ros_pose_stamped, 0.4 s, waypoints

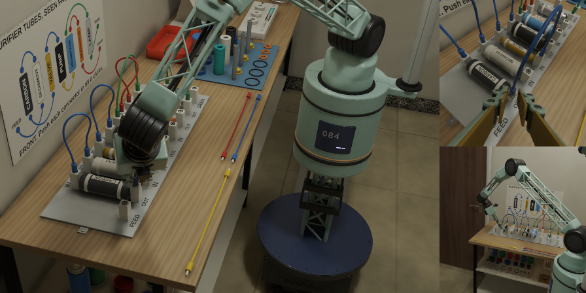R 690 -504 104, -46 -27 -85, -50 86 0, 24. Base. Camera 1765 -29 1075, -79 -18 -59, -26 96 5
pose: {position: {x: 0.6896, y: -0.5037, z: 0.1041}, orientation: {x: 0.250, y: -0.928, z: 0.072, w: 0.267}}
gripper: {position: 0.0237}
base: {forward: 0.0000, left: 0.0000, turn_left: 0.000}

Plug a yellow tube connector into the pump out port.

pose: {position: {x: 0.6940, y: -0.4688, z: 0.1259}, orientation: {x: 0.366, y: -0.894, z: -0.005, w: 0.257}}
